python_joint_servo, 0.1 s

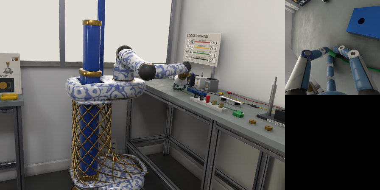R joints 97 101 88 119 114 -60 -51, 450 -79 864, 32 66 -68, -29 -61 -73, 18, tips 0 -20 147, 14 2 146, -17 1 148. Torso joints 525. Base. Camera -533 -1438 1190, 45 86 -23, 89 -44 7
arm.servo_j([1.689, 1.761, 1.539, 2.073, 1.997, -1.050, -0.891])
arm.gripper.move(0.018)
arm.move_thumb(0.000, -0.020, 0.147)
arm.move_index(0.014, 0.002, 0.146)
arm.move_middle(-0.017, 0.001, 0.148)
torso.move(0.525)
base.move(0.000, 0.000, 0.000)

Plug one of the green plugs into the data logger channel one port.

arm.servo_j([1.689, 1.763, 1.535, 2.074, 1.991, -1.047, -0.890])
arm.gripper.move(0.000)
arm.move_thumb(0.000, -0.019, 0.147)
arm.move_index(-0.001, -0.001, 0.139)
arm.move_middle(0.000, -0.001, 0.141)
base.move(0.000, 0.000, -0.001)
